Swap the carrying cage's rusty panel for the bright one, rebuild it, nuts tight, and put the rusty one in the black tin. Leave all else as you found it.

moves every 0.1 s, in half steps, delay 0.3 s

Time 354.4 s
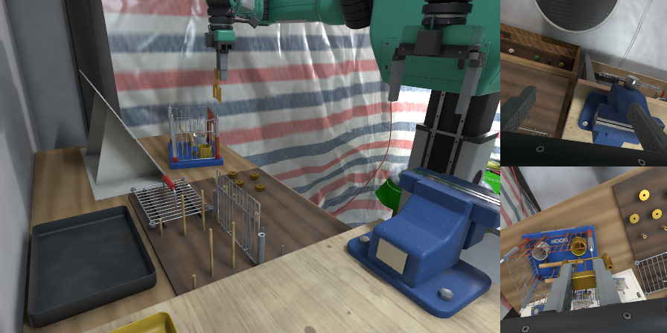C523 R480529482499600501531501405025e509480571 L578526390500600500559500420110e614482305

R524504400500494500500
R524506398500494500500e450536395
R522506399498494501500e456512399
R524504400498494501500e462506399
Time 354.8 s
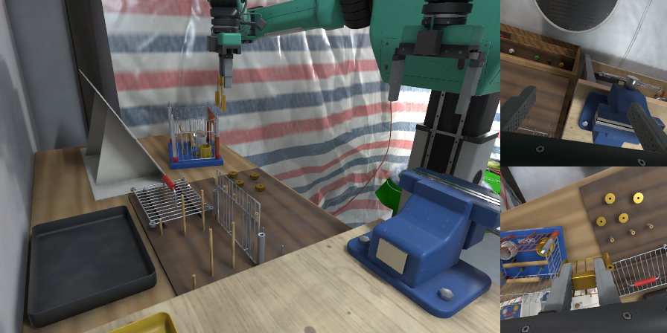C523 R484531460499600500535500406025e494494551 L578526390500600500559500420110e614482305

R524504400500494500500e466496397
R524506400500494500500e473496393
R524506398498494501500e478490395
R522506399498494501500e483484398
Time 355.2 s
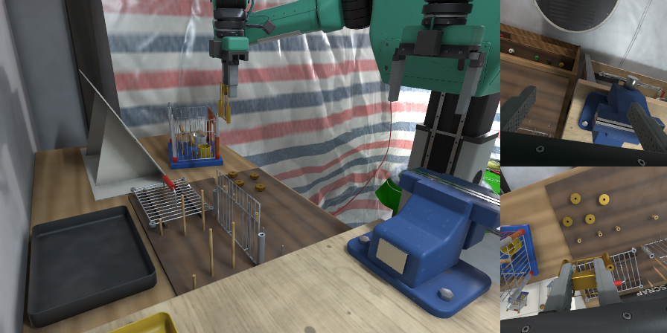C523 R488532438500600500540500408025e484498528 L578526390500600500559500420110e614482305

R520504402498494501500e491490397
R522504399498494501500
R524506400500494500500
R523506403498494501500
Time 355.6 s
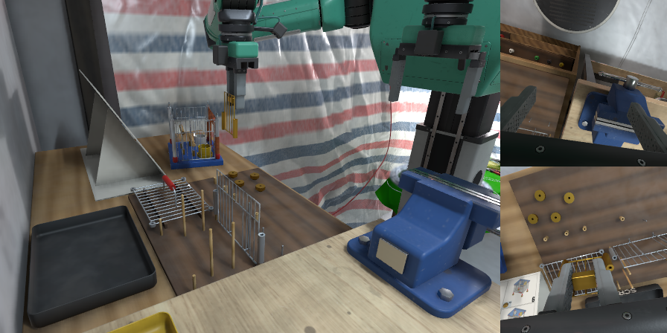C523 R493534416500600501544501410025e479496506 L578526390500600500559500420110e614482305

R521512408498494501500
R518520419497494499500
R512530449
R506540475498498501500
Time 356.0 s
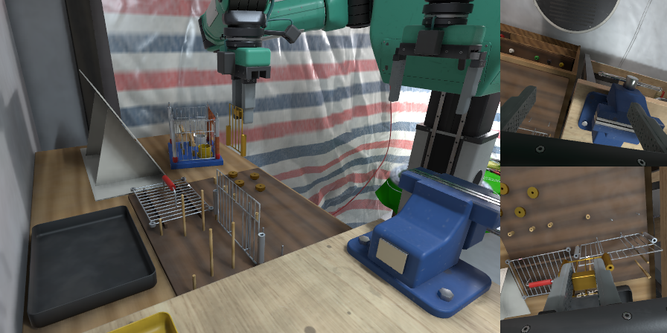C523 R497536393500600501548501412025e480496483 L578526390500600500559500420110e614482305

R502544495
R501542502
R501526504
hold
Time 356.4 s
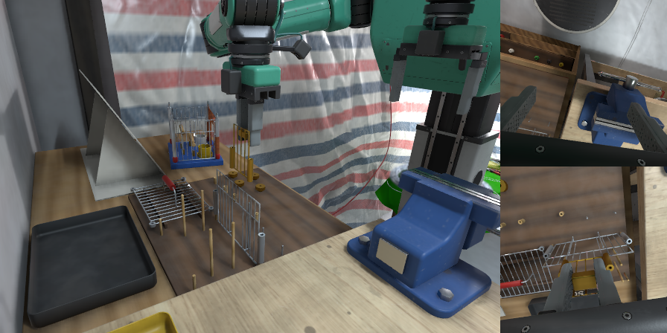C523 R500543380500600501550500414025e483499471 L578526389500600500559500420110e613482305

hold
hold
R501500502
R498504501
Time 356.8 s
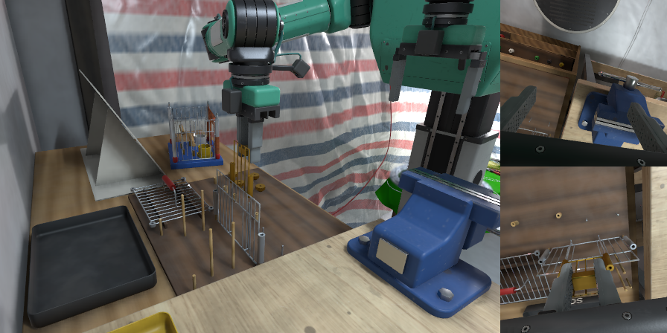C523 R500549381500600500551500414025e484502472 L578526390500600500559500420110e614482305

R498508501
R501508502
R503508501
R503508501
R501510502
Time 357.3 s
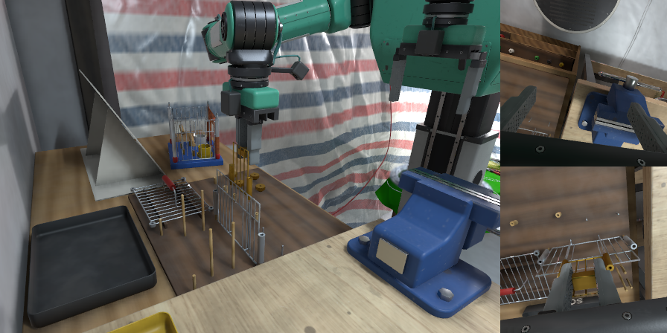C523 R500550380500600500551500414025e484502472 L578526390500600500559500420110e614482305

R501510502
R501508504
R503508501
R503506501
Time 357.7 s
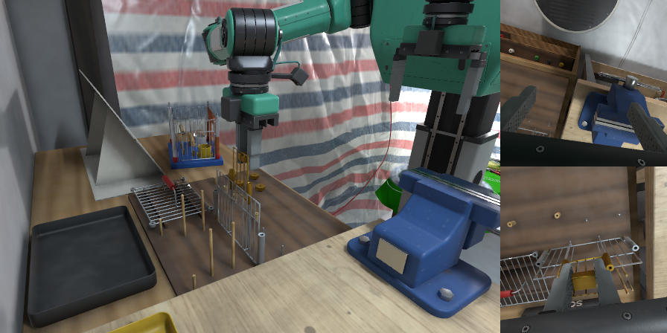C523 R500553380500600500551500414025e484503472 L578526390500600500559500420110e614482305

R503502501
hold
hold
hold
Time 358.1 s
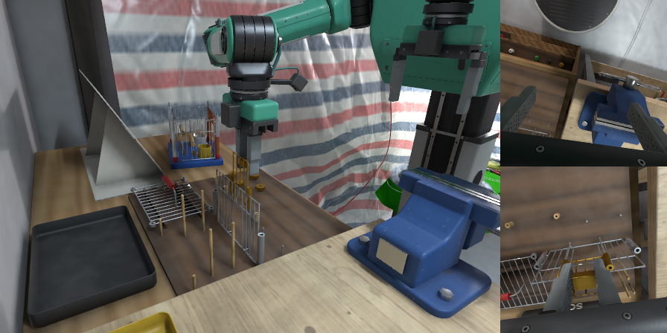C523 R500555380500600500551500414025e484504472 L578526390500600500559500420110e614482305

hold
R501498504
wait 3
R501518502
R501540502
R503550501
